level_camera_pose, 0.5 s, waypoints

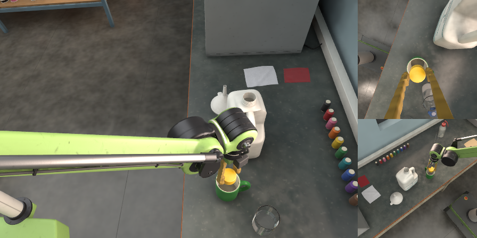R 72 766 328, -1 100 1, 84 0 54, 46. Camera 921, -9 81 58, 99 11 0
R518692332499600501584500554046

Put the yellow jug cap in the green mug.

R518693332499600501585500553037
